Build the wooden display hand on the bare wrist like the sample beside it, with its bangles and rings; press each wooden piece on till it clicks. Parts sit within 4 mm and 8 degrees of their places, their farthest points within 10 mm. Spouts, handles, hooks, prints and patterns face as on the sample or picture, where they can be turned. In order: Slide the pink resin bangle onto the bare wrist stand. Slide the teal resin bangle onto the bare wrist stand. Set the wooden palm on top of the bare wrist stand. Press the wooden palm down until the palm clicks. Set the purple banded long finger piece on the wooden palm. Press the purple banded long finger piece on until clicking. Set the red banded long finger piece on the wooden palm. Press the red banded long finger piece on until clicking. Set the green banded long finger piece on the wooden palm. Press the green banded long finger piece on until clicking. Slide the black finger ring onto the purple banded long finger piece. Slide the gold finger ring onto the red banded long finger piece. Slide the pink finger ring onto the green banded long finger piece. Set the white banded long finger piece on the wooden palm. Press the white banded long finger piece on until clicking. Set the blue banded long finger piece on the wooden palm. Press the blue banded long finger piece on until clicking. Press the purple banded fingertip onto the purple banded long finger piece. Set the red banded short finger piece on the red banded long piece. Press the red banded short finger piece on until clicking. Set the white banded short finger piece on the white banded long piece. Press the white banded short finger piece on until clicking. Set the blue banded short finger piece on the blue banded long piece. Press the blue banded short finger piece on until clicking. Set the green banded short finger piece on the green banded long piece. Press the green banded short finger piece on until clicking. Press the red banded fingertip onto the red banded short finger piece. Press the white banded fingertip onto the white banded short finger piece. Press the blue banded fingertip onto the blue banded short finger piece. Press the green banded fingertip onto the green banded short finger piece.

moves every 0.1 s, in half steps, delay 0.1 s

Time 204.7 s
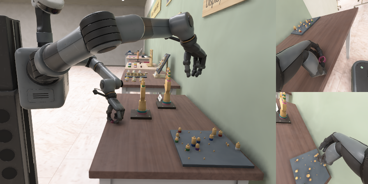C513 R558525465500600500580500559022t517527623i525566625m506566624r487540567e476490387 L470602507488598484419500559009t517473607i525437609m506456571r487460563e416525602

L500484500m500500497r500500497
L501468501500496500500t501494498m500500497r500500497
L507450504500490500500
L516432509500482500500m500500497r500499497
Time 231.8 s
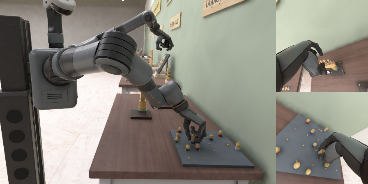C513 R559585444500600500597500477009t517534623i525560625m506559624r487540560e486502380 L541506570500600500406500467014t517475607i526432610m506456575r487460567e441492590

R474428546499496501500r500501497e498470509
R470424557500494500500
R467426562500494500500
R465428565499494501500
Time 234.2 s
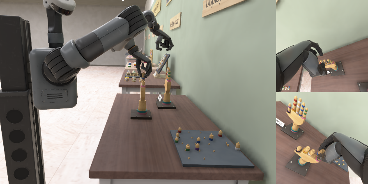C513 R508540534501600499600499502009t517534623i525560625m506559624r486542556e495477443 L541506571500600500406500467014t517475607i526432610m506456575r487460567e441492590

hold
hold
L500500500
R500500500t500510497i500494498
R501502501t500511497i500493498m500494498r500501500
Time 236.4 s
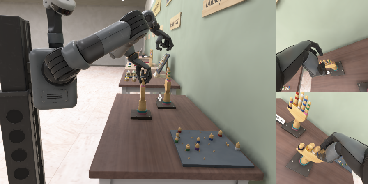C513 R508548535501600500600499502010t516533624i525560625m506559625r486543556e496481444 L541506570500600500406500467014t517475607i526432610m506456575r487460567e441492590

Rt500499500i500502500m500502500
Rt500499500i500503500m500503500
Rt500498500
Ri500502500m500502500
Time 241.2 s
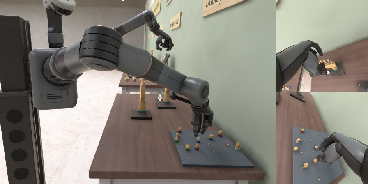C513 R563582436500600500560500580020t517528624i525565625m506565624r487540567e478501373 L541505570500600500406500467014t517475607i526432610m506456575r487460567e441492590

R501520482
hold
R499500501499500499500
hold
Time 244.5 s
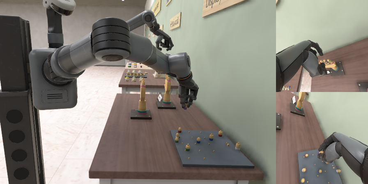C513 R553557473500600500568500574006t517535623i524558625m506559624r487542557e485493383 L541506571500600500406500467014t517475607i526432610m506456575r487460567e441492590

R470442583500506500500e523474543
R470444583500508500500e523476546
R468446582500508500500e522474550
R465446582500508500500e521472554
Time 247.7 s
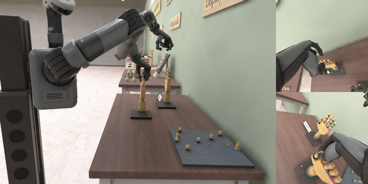C513 R508548553500600500585500552005t518536623i524557625m506558624r486543556e494478450 L541505571500600500406500467014t517475607i526432610m506456575r487460567e441492590

hold
R500506500t502521492i499488495m500490495
Rt503529487i499484493m500486493
R499510499i499484493
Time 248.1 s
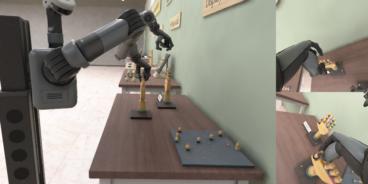C513 R508549553500600500585500552004t518537623i524557625m506558624r486543556e494479450 L541505571500600500406500467014t517475607i526432610m506456575r487460567e441492590

R499516499t503529486i499484493
R499520499m500485492
R500522497
R500522497
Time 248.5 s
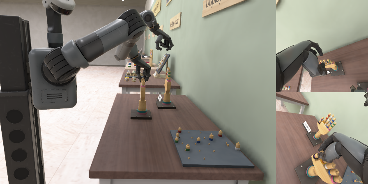C513 R508549553501600501585499552003t518538623i524557625m506558624r486543556e494479450 L541505570500600500406500467014t517475607i526432610m506456575r487460567e441492590

hold
R500520500
hold
hold
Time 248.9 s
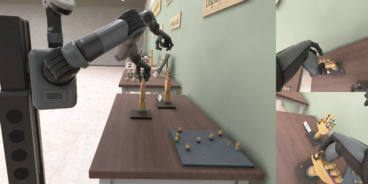C513 R508549553501600501585499552003t518538623i524557625m506558624r486543556e494479451 L541505570500600500406500467014t517475607i526432610m506456575r487460567e441492590

R500522497
R500526497
Rt503529486m500486493
hold
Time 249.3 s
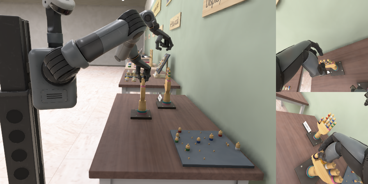C513 R508550553501600501585499552003t518538623i524557625m506558624r486543556e494479450 L541505570500600500406500467014t517475607i526432610m506456575r487460567e441492590

hold
R501528499
R501530499
R500530497
hold
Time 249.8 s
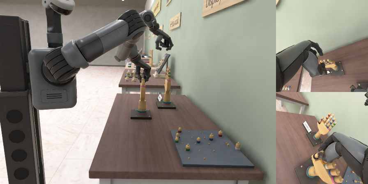C513 R508550553501600501585498552003t518538623i524557625m506558624r486543556e494479450 L540505570500600500406500467014t517475607i526432610m506456575r487460567e441492590

hold
R501534499
R500536497
R501530499
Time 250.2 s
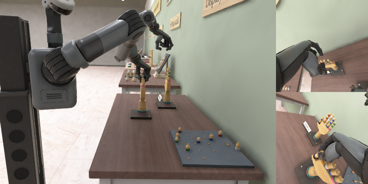C513 R507551553501600501585498552003t518538623i524556624m506558624r486543556e494480450 L540505570500600500406500467014t517475607i526432610m506456575r487460567e441492590

hold
hold
R501516499t501515494i499492497m500493497
R501504499t500499500i500499500m500499500
R501502499i500501500m500501500
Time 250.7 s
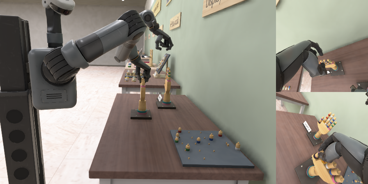C513 R507550553501600501585499552004t518537623i524557625m506558624r486543556e494480450 L541505570500600500406500467014t517475607i526432610m506456575r487460567e441492590

R501502499t500499500i500501500m500502500
R500500497t500499500i500502500m500503500
R500496497t500501500i500500499m500501500 L500500497
R501480499t500495500i501506500m500506500r500499502
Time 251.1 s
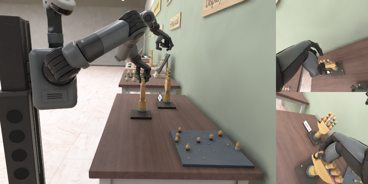C513 R507550553500600500585500552008t518535623i525559625m506560624r486543556e494480450 L541505571500600500406500467014t517475607i526432610m506456575r487460567e441492590

R503460497t499494500i501507499m500507500r500499505e490480493
R508436491i501507500r500497507e487472485
R513426482500502500500i500503500m500501500r500498507e490474475 L499498499
R534440466i500500501m500499501r500499505e500482459
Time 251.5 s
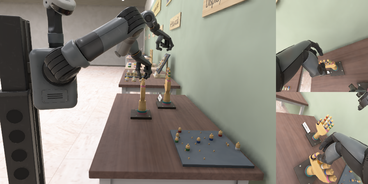C513 R509540552500600500585500552021t517529623i525566624m506567624r487541562e492475446 L541506570500600500406500467014t517475607i526432610m506456575r487460567e441492590

R554464447500502500500r500500503e507492444
R569490433500502500500t500499501i500499500e513504436 L501502501
R576510426500502500500r500500501e514514434
R575524425500504500500e514518434
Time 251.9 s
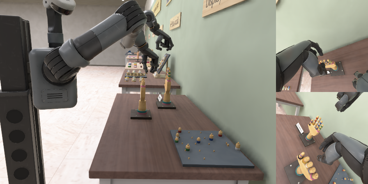C513 R522534540500600500586500551021t517528623i525565625m506566625r487540566e495475433 L541506571500600500406500467014t517475607i526432610m506456575r487460567e441492590

R573532426e514522440
R572536427500502500500e510524444
R572540427500504500500e509526449
R572544427e508526453
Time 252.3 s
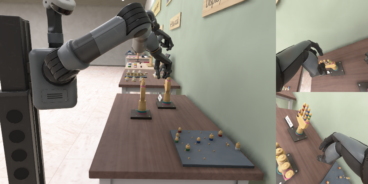C513 R538541524500600500587500549021t517528624i525565625m506566625r487540566e497480420 L541506571500600500406500467014t517475607i526432610m506456575r487460567e441492590

R572546430499502499500e507526457
R569546430499504499500e505528462
R569548430500504500500e504528466
R568550432500504500500e504530469
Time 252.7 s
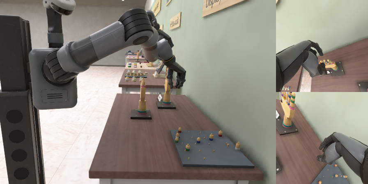C513 R554551508500600500589500547021t517528624i525565625m506566625r487540566e498486411 L541506571500600500406500467014t517475607i526432610m506456575r487460567e441492590

R568550432e505528474
R568550432500504500500e505528477
R568550432e505530480
R568552432501502499500e505530486
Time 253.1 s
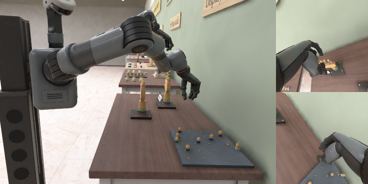C513 R569562493499600500590501544021t517528624i525565625m506566625r487540566e500493407 L541505571500600500406500467014t517475607i526432610m506456575r487460567e441492590

R568552432500504497500
R568552435
R568552435500502500500
R565550438500502500500
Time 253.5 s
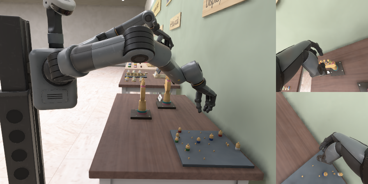C513 R584574479500600500590500543021t517528624i525565625m506566625r487540566e502500406 L541505571500600500406500467014t517475607i526432610m506456575r487460567e441492590

R560546441500504497500e512530511
R548538454
R534526466
R518514484
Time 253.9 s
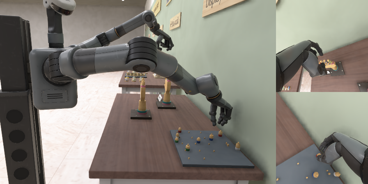C513 R596583467500600500591500541021t517528624i525565625m506566625r487540566e504507408 L541506571500600500406500467014t517475607i526432610m506456575r487460567e441492590

hold
hold
hold
hold
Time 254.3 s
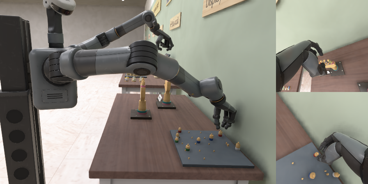C513 R598584466500600500591500541021t517528624i525565625m506566625r487540566e504507408 L541506571500600500406500467014t517475607i526432610m506456575r487460567e441492590

R500508503
R499516504
R499522504
R500522503t500504500i500498500m500497500
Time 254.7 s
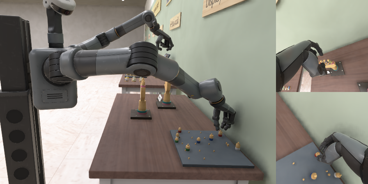C513 R598587467500600500591500541021t517528624i525565625m506566625r487540566e504509409 L541506571500600500406500467014t517475607i526432610m506456575r487460567e441492590

R500524500t500506500i500495500m500495500
R500524500m500495500
R500516500t500506500i500495500m500494500
R500508500t500505500i500495500m500494500
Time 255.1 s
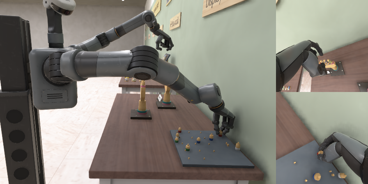C513 R598592467500600500591500541010t517534624i525561625m506560625r487540566e505511410 L541506571500600500406500467014t517475607i526432610m506456575r487460567e441492590

Rt500500499i500495500m500497500
Rt500504498i500499499m500499498
Rt500509497i500498499m500497498r500500498
R500504500t501512497i500498499m500497498r500500497
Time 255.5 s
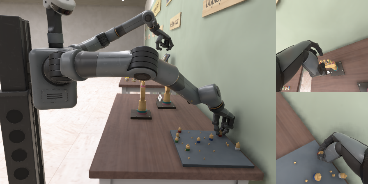C513 R598592467500600500591500541008t517534623i525559625m506559624r487540566e505512410 L541506571500600500406500467014t517475607i526432610m506456575r487460567e441492590

Ri500497499
R500500500t501509497i500496498m500496498r500500497
R500496500r500500497
R500488500
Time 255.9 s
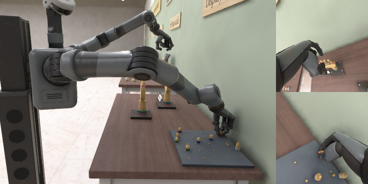C513 R598592467500600500591500541007t517536623i525560624m506559624r487540562e505511410 L541506571500600500406500467014t517475607i526432610m506456575r487460567e441492590

R497468506r500500497
R492450515e496468499
R480438536
R468432555t501508498r500501498
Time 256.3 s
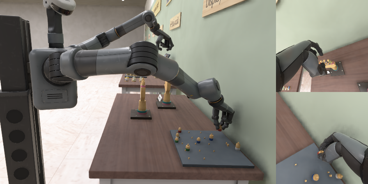C513 R596583471501600500591500541007t517535623i525560624m506559624r487540559e504506409 L541506571500600500406500467014t517475607i526432610m506456575r487460567e441492590

R459434568500500503500
R452440573
R445446577r500501498e495462517
R443450578e495464520
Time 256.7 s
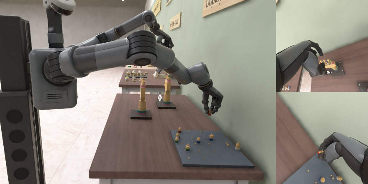C513 R585569486500600500591500541008t517535623i525560624m506559624r487541558e503497411 L541506571500600500406500467014t517475607i526432610m506456575r487460567e441492590

R441452576e495470520
R437454575e495472523
R435456574e494470524
R431458572e494470527
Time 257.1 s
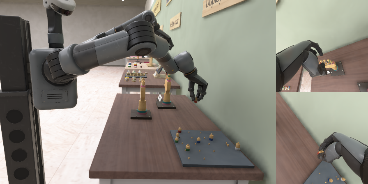C513 R571559503500600500591500541008t517535623i525560624m506559624r487542556e501491416 L541506571500600500406500467014t517475607i526432610m506456575r487460567e441492590

R430458571
R428460570
R426462566
R422462564e490470534
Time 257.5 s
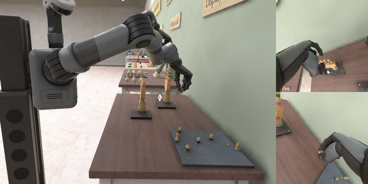C513 R555550518500600500591500541007t517535623i525560624m506559624r487542556e500485423 L541506571500600500406500467014t517475607i526432610m506456575r487460567e441492590

R421462563e487468537
R419464562e486472539
R416466559e486474539
R415468555e483474539
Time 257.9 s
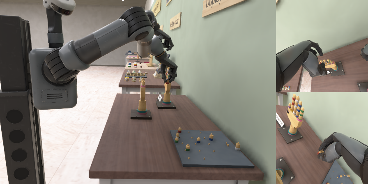C513 R537542531500600500591500541007t517535623i525560624m506559624r487542556e497479431 L541506571500600500406500467014t517475607i526432610m506456575r487460567e441492590

R412468552e482476540
R409472549e480476539
R411476546e480476539
R418484539e480482536
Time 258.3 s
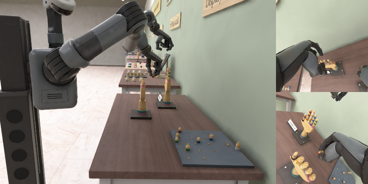C513 R517536542501600500591499541007t517535623i525560624m506559624r487542556e493473440 L541505571500600500406500467014t517475607i526432610m506456575r487460567e441492590

R437500527e486490528
R460512515500498503500
R482512505
hold
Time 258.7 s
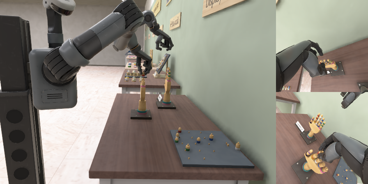C513 R508537546500600500591500541007t517535623i525560624m506559624r487542556e491472444 L541506571500600500406500467014t517475607i526432610m506456575r487460567e441492590

hold
hold
R500502500t501511497i500494499m500494498r500501500
R503504500t501512496
R501506499
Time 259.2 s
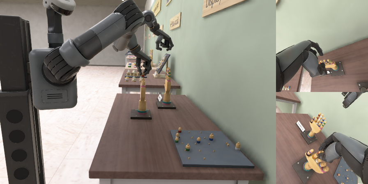C513 R508537546499600500591500541007t517536623i525560624m506559624r486543556e491473444 L541506571500600500406500467014t517475607i526432610m506456575r487460567e441492590

R501506499i500494498
R500506500
R500508500
hold
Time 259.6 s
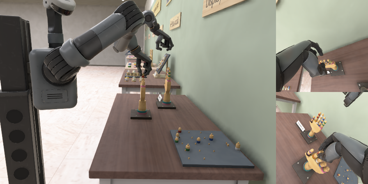C513 R508539546499600500591500541007t517536623i525560625m506559625r486543556e492473444 L541506571500600500406500467014t517475607i526432610m506456575r487460567e441492590

R500502500
hold
hold
Rt500506499i500497499m500497499
R499500499t500501500i500499500m500499500
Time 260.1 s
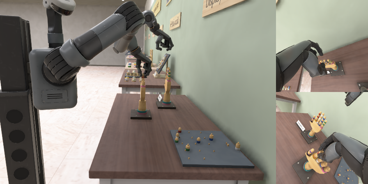C513 R508540546499600500591501541007t517536623i525560625m506559625r486543556e492473444 L541506571500600500406500467014t517475607i526432610m506456575r487460567e441492590

Rt500499500i500501500m500501500
R500500500t500499500i500502500m500502500
Rt500498500i500503500m500503500
hold
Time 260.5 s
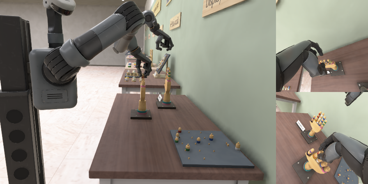C513 R508540546499600500591500541011t517534624i525562625m506561625r486543556e492473444 L541506571500600500406500467014t517475607i526432610m506456575r487460567e441492590

hold
Ri500500499r500499503
R500494500t500496500i500502500m500503500r500499505
R500482500499502499500r500499505
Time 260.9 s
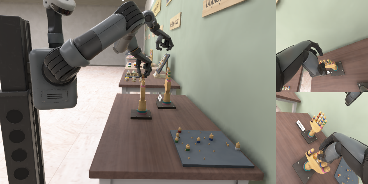C513 R508539546499600500591501542015t517532624i525563624m506563625r487542559e492473444 L541506571500600500406500467014t517475607i526432610m506456575r487460567e441492590

R503472500r500499505
R510468504500500500500r500499505
R520474508r500499504
R527490509r500499503
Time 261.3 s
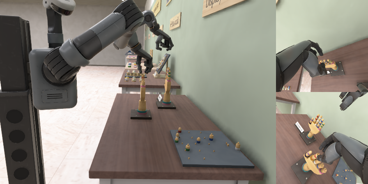C513 R510533547500600500591500541020t517529624i525565625m506565625r487541565e491472445 L541505571500600500406500467014t517475607i526432610m506456575r487460567e441492590

R522504506
R507508504e499498504
R497510500
R496514499
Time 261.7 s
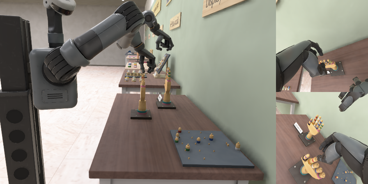C513 R513534548500600500591500541020t517529624i525565625m506565625r487540566e491473446 L541506571500600500406500467014t517475607i526432610m506456575r487460567e441492590

R497520497
R499522499t500499500
R501524499499500499500
R503524500
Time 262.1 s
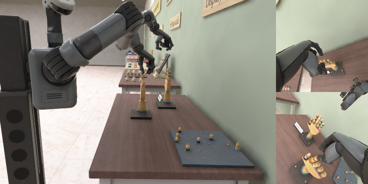C513 R512535548501600500591499541018t517530623i525565625m506565625r487540566e492473446 L541505570500600500406500467014t517475607i526432610m506456575r487460567e441492590

R503524500t500497501
hold
Rt500496501
R503514500
R503500500t501496501
R507486495500502500500t501495502
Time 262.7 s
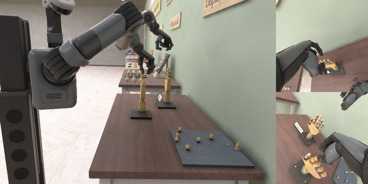C513 R512535548500600500591500541019t517530623i525565625m506565625r487540566e491473446 L541505571500600500406500467014t517475607i526432610m506456575r487460567e441492590

R511476488501504499500
R521482471501508499500t499500500
R539500449500514500500t500502499e503494464
R552518434500518500500t500503499e505498456
